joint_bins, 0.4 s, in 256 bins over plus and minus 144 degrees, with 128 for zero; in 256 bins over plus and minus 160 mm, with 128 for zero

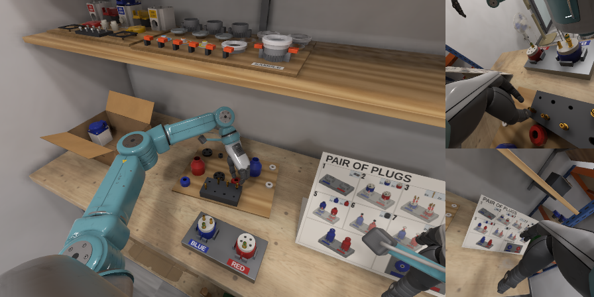R joints 116 21 -51 99 70 -113 66, 491 -75 342, 9 11 -99, 99 6 10, 96, tips 15 -12 123, 21 106 124, 4 106 125. L joints 108 61 -91 71 128 -86 -75, 526 368 96, 0 0 -100, -9 100 0, 10, tips 16 -29 124, 15 -64 126, 7 -43 74. Torso joints 244. Base. Camera 202 -31 668, 42 64 -65, 84 -55 0

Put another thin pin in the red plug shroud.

128 128 128 128 128 128 128 255 128 128 128 128 128 128 128 128 128 126 128 128 129 128 130 127 12 127 125 128 128 132 128 128 128 128 128 128 128 128
